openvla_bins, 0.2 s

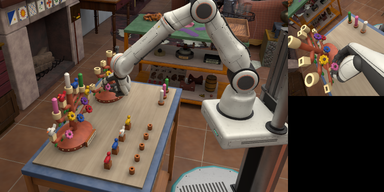R -191 -52 1515, -72 28 63, 69 27 67, 31, tips 22 40 176, 33 92 178, 9 92 178, -14 61 79, -31 60 72. Base. Camera 879, 3 -85 -52

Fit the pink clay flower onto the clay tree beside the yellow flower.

125 129 130 128 128 128 29 127 128 128 128 129 128 128 128 128 128 128 128 128 128 128 128 128 128
